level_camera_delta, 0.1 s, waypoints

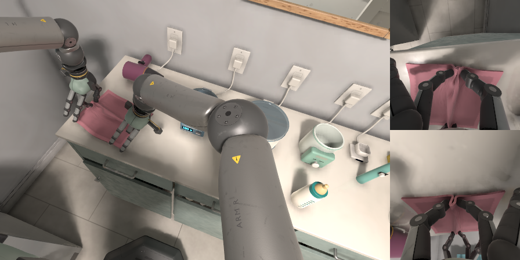R -167 685 442, -31 94 15, -48 -2 -87, 10, tips 0 -18 145, 23 102 129, 0 10 147, -23 102 129. L -354 684 551, -2 100 -2, 49 3 87, 11, tips 0 20 145, 23 -103 129, 0 -9 147, -23 -103 129. Camera 704, 8 84 54, 100 -10 0

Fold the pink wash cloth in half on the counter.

R500504499500500499490t500502500i500500499m500493500r500500500 L499504500500500499489t500498499i500500500m500504499r500500500
